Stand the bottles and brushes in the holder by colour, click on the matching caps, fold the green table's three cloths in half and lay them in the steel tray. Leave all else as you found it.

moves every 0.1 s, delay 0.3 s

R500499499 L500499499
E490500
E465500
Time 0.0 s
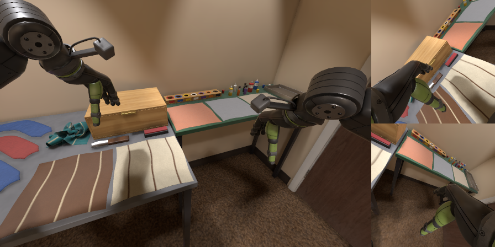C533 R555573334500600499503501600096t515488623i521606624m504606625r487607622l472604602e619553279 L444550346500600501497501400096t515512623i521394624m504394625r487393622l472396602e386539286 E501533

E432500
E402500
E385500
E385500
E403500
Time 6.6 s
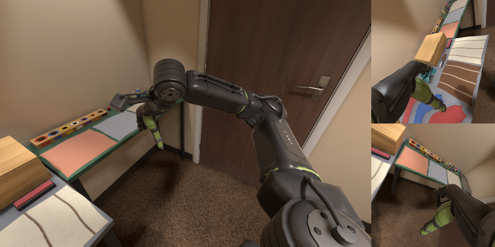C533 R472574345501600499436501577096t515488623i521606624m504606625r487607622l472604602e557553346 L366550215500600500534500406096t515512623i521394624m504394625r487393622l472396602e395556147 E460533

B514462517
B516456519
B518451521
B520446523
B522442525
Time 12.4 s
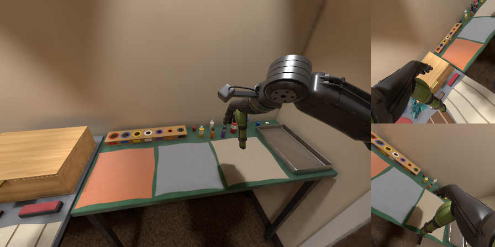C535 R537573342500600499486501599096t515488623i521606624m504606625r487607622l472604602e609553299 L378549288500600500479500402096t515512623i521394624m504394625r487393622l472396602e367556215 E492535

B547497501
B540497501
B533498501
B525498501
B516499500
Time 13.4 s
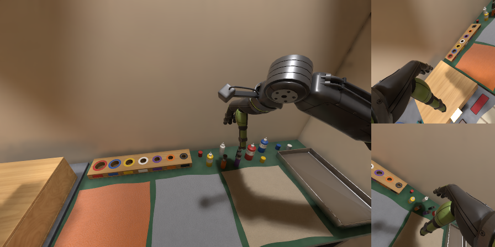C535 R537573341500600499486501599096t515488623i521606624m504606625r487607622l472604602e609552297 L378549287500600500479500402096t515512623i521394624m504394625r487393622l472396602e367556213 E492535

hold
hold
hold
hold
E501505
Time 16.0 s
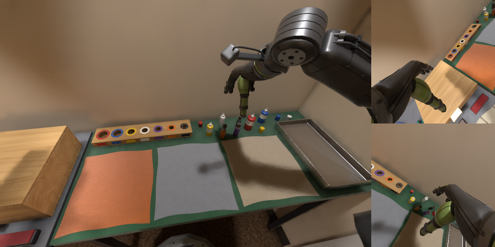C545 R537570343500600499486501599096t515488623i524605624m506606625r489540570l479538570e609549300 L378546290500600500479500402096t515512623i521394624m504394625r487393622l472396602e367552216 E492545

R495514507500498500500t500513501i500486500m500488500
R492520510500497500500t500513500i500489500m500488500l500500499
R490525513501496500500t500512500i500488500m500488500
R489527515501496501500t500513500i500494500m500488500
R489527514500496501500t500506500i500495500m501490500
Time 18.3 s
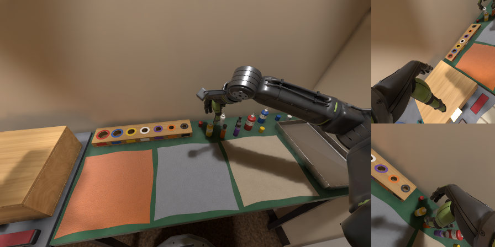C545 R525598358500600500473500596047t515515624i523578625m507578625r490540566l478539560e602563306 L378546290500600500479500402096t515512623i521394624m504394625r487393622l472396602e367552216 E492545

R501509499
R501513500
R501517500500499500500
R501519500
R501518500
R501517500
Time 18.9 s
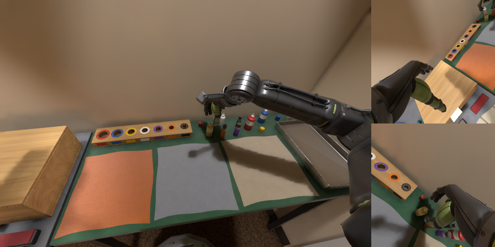C545 R525602358500600500473500596047t515515624i523578625m507578625r490540566l478539560e603564305 L378546290500600500479500402096t515512623i521394624m504394625r487393622l472396602e367552216 E492545

R501514500
R501511499
R501507499
hold
hold
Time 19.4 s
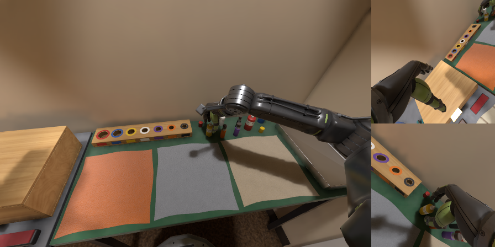C545 R525612358500600500472500596047t515515624i523578625m507578625r490540566l478539560e603568304 L378546290500600500479500402096t515512623i521394624m504394625r487393622l472396602e367552216 E492545

R501499500
hold
Rt500505500i500495500m500496500
hold
Ri500495500m500496500
Rt500504500i500495500m500496500
Ri500495500m500496500
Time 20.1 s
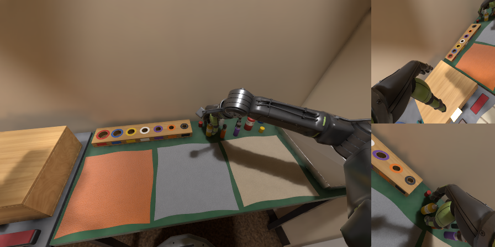C545 R525614358500600500472500596046t515516624i523577625m507577625r490540566l478539560e603569304 L378546290500600500479500402096t515512623i521394624m504394625r487393622l472396602e367552216 E492545

Rt500503500i500495500m500496500
Rt500503500i500495500m500496500
Rt500503500i500495500m500496500
Rt500503500i500495500m500496500
Rt500504500i500495500m500496500
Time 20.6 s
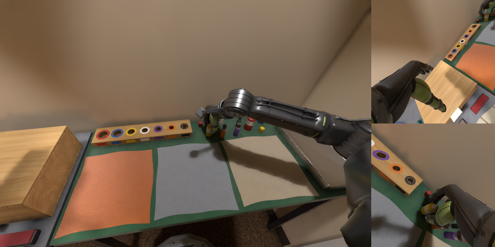C545 R525614358500600500472500596032t515522624i523568625m507571625r490540566l478539560e603569304 L378546290500600500479500402096t515512623i521394624m504394625r487393622l472396602e367552216 E492545

Ri500495500m500496500
Rt500499500i500499499m500496500
Ri500500499m500496500
Rm500496500
Rm500496500
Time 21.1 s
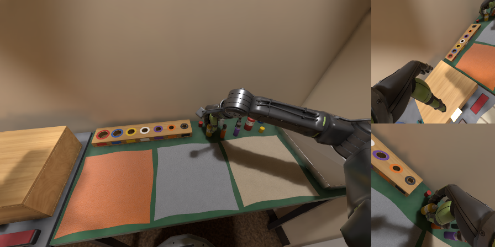C545 R525614358500600500472500596022t515526624i524562626m507564625r490540566l478539560e603569304 L378546290500600500479500402096t515512623i521394624m504394625r487393622l472396602e367552216 E492545

Rt500504500i500499500m499500500
Rt500509499i500497500m500499499r500500497l500500498
Ri500498500l501500497
Ri499498499m500497498r500500497
Rt500507498i499496498m500496498r500500497l501501497
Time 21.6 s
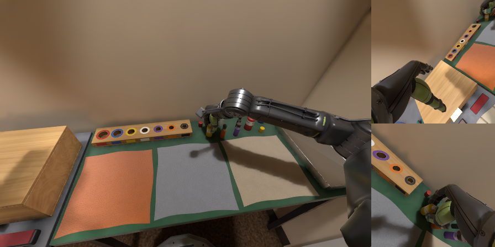C545 R525614358500600500472500596022t515524624i524562625m506560625r490540566l478539560e603569304 L378546290500600500479500402096t515512623i521394624m504394625r487393622l472396602e367552216 E492545

Rt501508498m499495498r500500497
Rt501509498r500500497l500500498
Rt501510498i499495499m500494498r500500497l500500498
R501498499t500511497l500500498
R501490499i499494499r500501497l500501498
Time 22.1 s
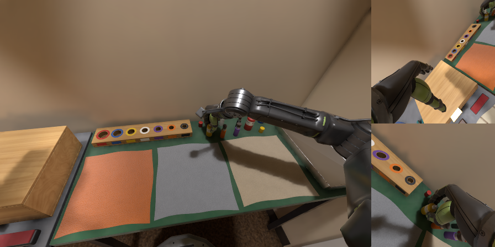C545 R525614358500600500472500596020t515527624i523562625m506561625r490540562l479540556e603569304 L378546290500600500479500402096t515512623i521394624m504394625r487393622l472396602e367552216 E492545

R500481500l500501498
R496474499500499500500m499494498l500501498
R491471499500498500500t501512497r499501499
R482474499500497500500r499501499l500501499e487487512
R473480498500495500500i499494498
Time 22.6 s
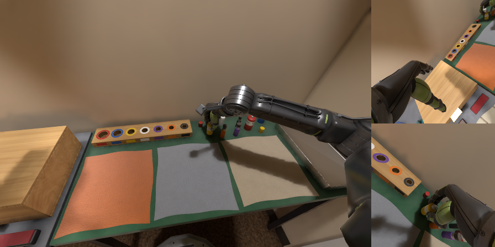C545 R525610358500600500472500596019t515527624i523561625m507561625r491541558l479541553e603568305 L378546290500600500479500402096t515512623i521394624m504394625r487393622l472396602e367552216 E492545

R467488498500494500500i499493498r500501499
R465496499500495500500
R465499499500495500500t501513497m500494498r500501499
R465499498500495500500
R464499498500495500500t501514497
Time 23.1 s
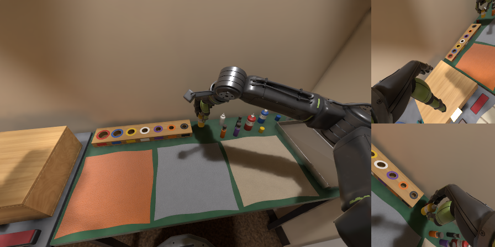C545 R513598358500600500465500594019t515527624i523561625m506560625r490542556l478542551e594563312 L378546290500600500479500402096t515512623i521394624m504394625r487393622l472396602e367552216 E492545

R464499498500494501500m500493497e471497511
R464499498501494501500
R465499498501495500500
R465499498500495500500
R465498498500495501500
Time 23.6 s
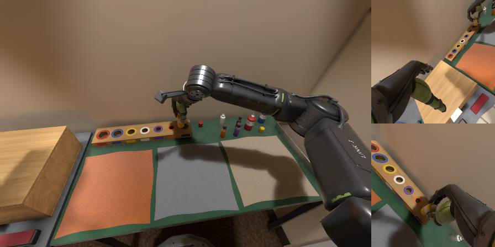C545 R492599357500600499456501590018t515527624i523561625m506560625r490543556l478542551e578563319 L378546290500600500479500402096t515512623i521394624m504394625r487393622l472396602e367552216 E492545

R465499498501495501500
R465499498501494500500
R465498498500494500500e466494502
R464498498500495501500
R465500498501495501500
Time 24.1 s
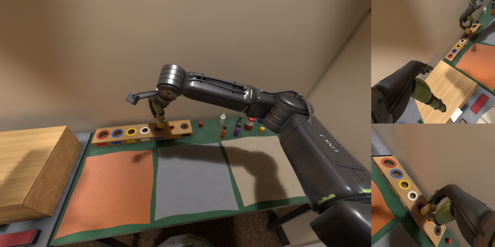C545 R472599356500600500447500585018t515527624i524561625m506560625r490543556l478542551e561563322 L378546290500600500479500402096t515512623i521394624m504394625r487393622l472396602e367552216 E492545

R467503498501496500500
R472508498
R478512498500499501500
R485511499e484500497
R490507499e489495498
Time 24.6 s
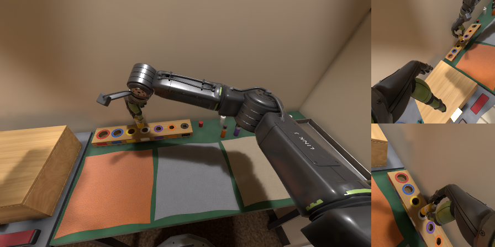C545 R452599355501600500439501579018t515527624i524561625m506560625r490543556l478542551e543561322 L379546290500600500479500402096t515512623i521394624m504394625r487393622l472396602e367552216 E492545

R496503499e492498499
R499501499
hold
hold
R500500499501500502500
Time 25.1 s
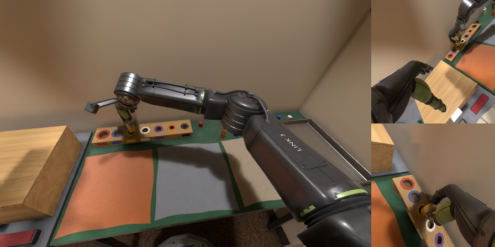C545 R444605355500600500438500578018t515527624i524561625m506560625r490543556l478542551e535561320 L379546290500600500479500402096t515512623i521394624m504394625r487393622l472396602e367552216 E492545

R498502499502500503500e502499500
R499503499e501495500
R500501499e500494500
R501501499e499497500
hold
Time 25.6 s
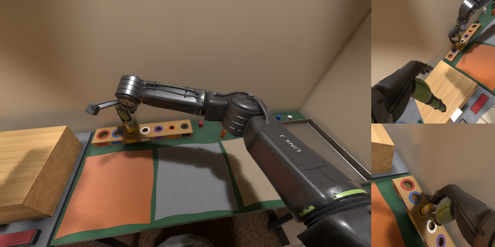C545 R443606355498600501438498579018t515527624i524561625m506560625r490543556l478542551e536562321 L379546290500600500479500402096t515512623i521394624m504394625r487393622l472396602e367552216 E492545

hold
hold
R502498499
R502499499
R502501499
R501503499
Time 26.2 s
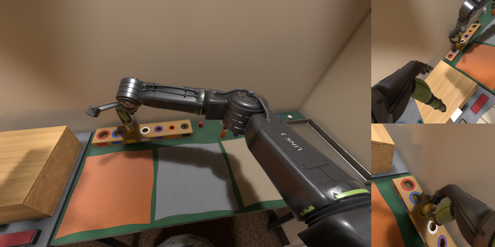C545 R443607355497600501438497579018t515527624i524561625m506560625r490543556l478542551e536560321 L379546290500600500479500402096t515512623i521394624m504394625r487393622l472396602e367552216 E492545

R501504499
R501506499
R501507499
R501507499t502513496i499492497
R501505499
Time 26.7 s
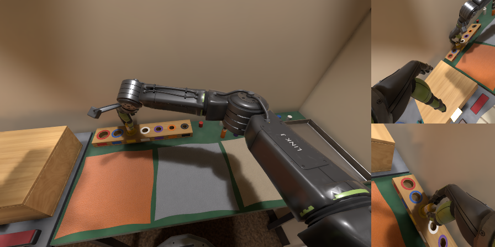C545 R443608355497600501438497578018t515527624i524561625m506560625r490543556l478542551e536561321 L379546290500600500479500402096t515512623i521394624m504394625r487393622l472396602e367552216 E492545

R501504499
R501503499
R501502499
hold
hold
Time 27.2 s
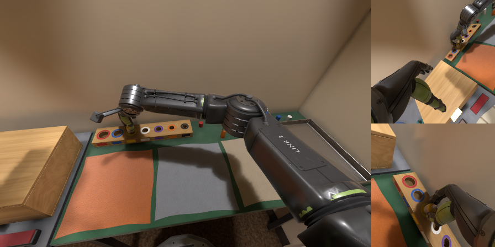C545 R443612355497600501438497579018t515527624i524561625m506560625r490543556l478542551e536563320 L379546290500600500479500402096t515512623i521394624m504394625r487393622l472396602e367552216 E492545

Rt501507499i499497499m500497499
Rt500500501i500499500m500499500
Rt500498500i500502500m500502500
Rt500496500i500504500m500504500
Rt500491499i500513500m500515500r500499502l500499501
Rt500489500i500514500m500516500r500497503l501497503
Rt500495500i500510500m500511500r500498506l500499504
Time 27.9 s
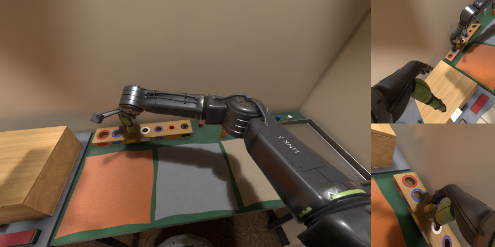C545 R443612355497600501438497579021t515525625i524562625m506560625r490543556l478542551e536564321 L379546290500600500479500402096t515512623i521394624m504394625r487393622l472396602e367552216 E492545

Rr500499504l500499503
Rt500502500r500500503l500501504
Rr500500502l501499504
Rr500500502l501499504
Rr500500502
